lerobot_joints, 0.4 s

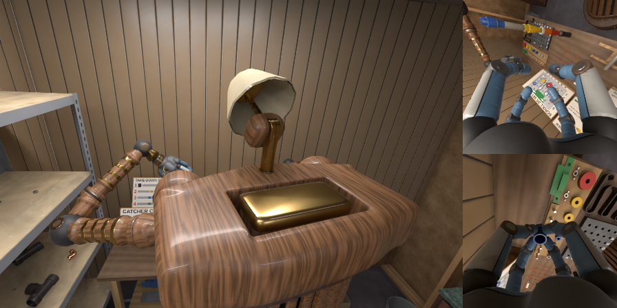R joints 68 81 -100 81 82 -78 -121, 693 -574 210, 1 -1 -100, -72 69 -1, 22, tips 0 -20 178, 20 0 178, 0 22 178, -22 0 178. L joints 65 73 -66 122 118 -83 15, 532 148 544, -9 -72 -69, -75 51 -43, 58, tips 0 38 179, 39 0 179, 0 -39 179, -39 0 179. Torso joints 533. Base. Camera -453 298 1127, 86 -33 -39, -33 -94 5
{"right_j1.pos": 67.9, "right_j2.pos": 81.0, "right_j3.pos": -100.3, "right_j4.pos": 81.0, "right_j5.pos": 81.8, "right_j6.pos": -77.8, "right_j7.pos": -121.5, "right_grip.pos": 11, "right_thumb_x.pos": 0.0, "right_thumb_y.pos": -19.5, "right_thumb_z.pos": 178.2, "right_index_x.pos": 20.1, "right_index_y.pos": 0.2, "right_index_z.pos": 178.1, "right_middle_x.pos": 0.1, "right_middle_y.pos": 22.3, "right_middle_z.pos": 178.1, "right_ring_x.pos": -21.7, "right_ring_y.pos": 0.3, "right_ring_z.pos": 178.2, "left_j1.pos": 64.7, "left_j2.pos": 72.9, "left_j3.pos": -66.4, "left_j4.pos": 121.9, "left_j5.pos": 117.7, "left_j6.pos": -82.9, "left_j7.pos": 15.1, "left_grip.pos": 30, "left_thumb_x.pos": 0.0, "left_thumb_y.pos": 38.5, "left_thumb_z.pos": 179.1, "left_index_x.pos": 39.0, "left_index_y.pos": 0.3, "left_index_z.pos": 178.8, "left_middle_x.pos": 0.2, "left_middle_y.pos": -38.8, "left_middle_z.pos": 178.9, "left_ring_x.pos": -38.9, "left_ring_y.pos": -0.5, "left_ring_z.pos": 178.9, "t1.pos": 532.6, "forward.pos": 0.0, "left.pos": 0.0, "turn_left.pos": 0.0}

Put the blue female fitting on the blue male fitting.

{"right_j1.pos": 71.2, "right_j2.pos": 86.5, "right_j3.pos": -98.5, "right_j4.pos": 96.1, "right_j5.pos": 85.4, "right_j6.pos": -81.7, "right_j7.pos": -128.1, "right_grip.pos": 4, "right_thumb_x.pos": 0.0, "right_thumb_y.pos": -6.7, "right_thumb_z.pos": 171.3, "right_index_x.pos": 0.4, "right_index_y.pos": 0.2, "right_index_z.pos": 166.4, "right_middle_x.pos": 0.1, "right_middle_y.pos": 2.4, "right_middle_z.pos": 167.0, "right_ring_x.pos": -1.8, "right_ring_y.pos": 0.2, "right_ring_z.pos": 167.0, "left_j1.pos": 66.2, "left_j2.pos": 56.3, "left_j3.pos": -65.6, "left_j4.pos": 124.4, "left_j5.pos": 125.5, "left_j6.pos": -77.4, "left_j7.pos": 5.6, "left_grip.pos": 29, "left_thumb_x.pos": 0.0, "left_thumb_y.pos": 38.6, "left_thumb_z.pos": 179.1, "left_index_x.pos": 39.1, "left_index_y.pos": 0.3, "left_index_z.pos": 178.7, "left_middle_x.pos": 0.2, "left_middle_y.pos": -38.9, "left_middle_z.pos": 178.9, "left_ring_x.pos": -39.0, "left_ring_y.pos": -0.5, "left_ring_z.pos": 178.8, "t1.pos": 533.3, "forward.pos": 0.1, "left.pos": 0.1, "turn_left.pos": 0.0}
